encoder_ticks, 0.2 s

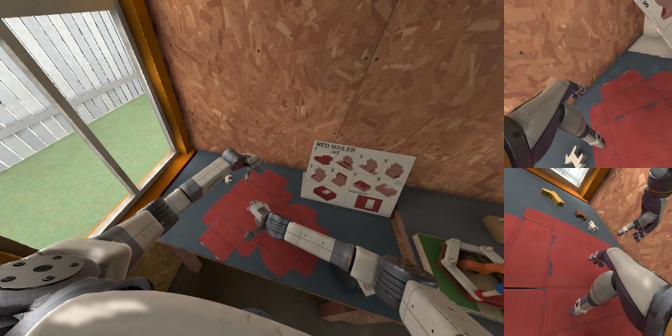R joints 42 14 -87 84 9 -41 50, 484 113 35, 13 12 -98, 72 67 18, 96, tips 15 -12 123, 21 106 124, 4 106 125, -13 107 122, -28 104 102. L joints 37 25 -38 74 30 -49 14, 692 186 120, 14 -3 -99, -96 25 -14, 96, tips 15 12 123, 21 -106 124, 4 -106 125, -13 -107 122, -28 -104 102. Torso joints 835. Camera 127 23 748, 67 20 -72, 28 -96 0
2530,2204,1061,3007,2151,1582,2621,96,15,-12,123,21,106,124,4,106,125,-13,107,122,-28,104,102,2472,2329,1615,2887,2385,1490,2206,96,15,12,123,21,-106,124,4,-106,125,-13,-107,122,-28,-104,102,835

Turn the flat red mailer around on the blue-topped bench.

2526,2202,1062,2998,2147,1588,2622,96,15,-12,123,21,106,124,4,106,125,-13,107,122,-28,104,102,2502,2256,1592,2727,2386,1600,2153,96,15,12,123,21,-106,124,4,-106,125,-13,-107,122,-28,-104,102,835
